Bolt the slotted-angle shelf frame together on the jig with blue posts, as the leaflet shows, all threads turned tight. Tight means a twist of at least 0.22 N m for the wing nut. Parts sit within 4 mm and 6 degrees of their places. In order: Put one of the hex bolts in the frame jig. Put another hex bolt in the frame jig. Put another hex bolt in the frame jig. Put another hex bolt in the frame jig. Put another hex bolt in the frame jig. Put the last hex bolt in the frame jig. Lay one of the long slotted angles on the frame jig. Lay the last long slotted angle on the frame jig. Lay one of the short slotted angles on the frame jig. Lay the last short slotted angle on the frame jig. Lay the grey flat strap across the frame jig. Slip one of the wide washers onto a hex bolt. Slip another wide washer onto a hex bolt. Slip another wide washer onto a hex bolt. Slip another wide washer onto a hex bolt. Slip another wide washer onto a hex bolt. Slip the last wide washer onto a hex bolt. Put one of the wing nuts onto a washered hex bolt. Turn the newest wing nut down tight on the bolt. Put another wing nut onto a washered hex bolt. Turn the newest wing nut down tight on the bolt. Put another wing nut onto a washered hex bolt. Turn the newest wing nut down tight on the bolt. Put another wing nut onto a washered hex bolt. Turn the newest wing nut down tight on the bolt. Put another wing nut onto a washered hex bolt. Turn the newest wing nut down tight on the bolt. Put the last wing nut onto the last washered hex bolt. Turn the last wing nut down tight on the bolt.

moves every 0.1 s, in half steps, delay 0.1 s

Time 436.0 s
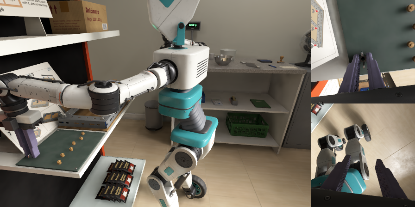C524 R532584574515596475586500551056e588545615 L389607379500600500599500486015e463548371

L529478536500482500500
L545478553500472500500
L553482564500466500500
L558484569501464498500
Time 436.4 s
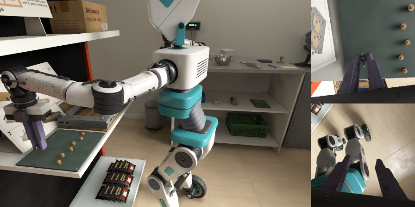C524 R532584574515596475586500551056e588545615 L394603386499600499600501499015e467547368

L559486569504464497500
L561486570503464499500
L561484570501464498500
L559484569502464496500
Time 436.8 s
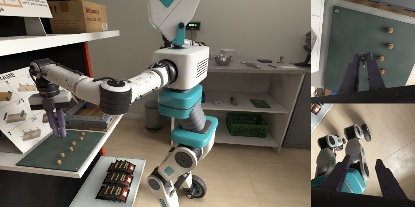C524 R532584574515596475586500551056e588545615 L407599401499600499597501526015e473546366

L559486569502464496500
L559484571501464498500e493508501
L559484571503464499500
L557484570503464499500
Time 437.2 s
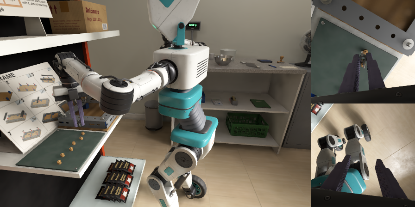C524 R532584574515596475586500551056e588545615 L420596416500600499586501551015e473546365

L559486569501464498500
L550488561501468498500
L534494544501478498500
L519498525502488496500
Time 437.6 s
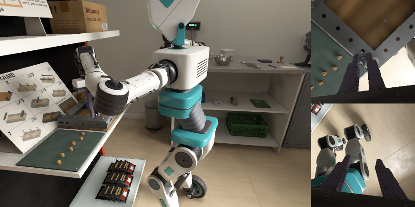C524 R532584575515596475586500551056e588545615 L432593430499600499570501571015e468547368

L509498509
hold
hold
hold
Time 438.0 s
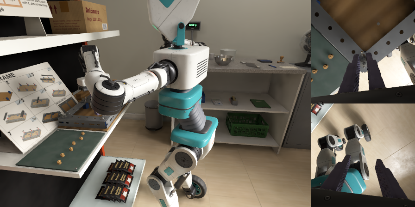C524 R532584574515596475586500551056e588545615 L435592433500600500566500575015e466547369

L504502497
L508502493
L515502487
L519502485
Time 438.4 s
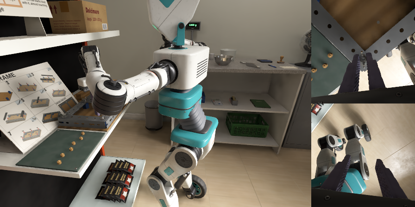C524 R532584574515596475586500551056e588545615 L436593432500600500566500575015e467547368

L515502487
L509500491500498500500
hold
hold
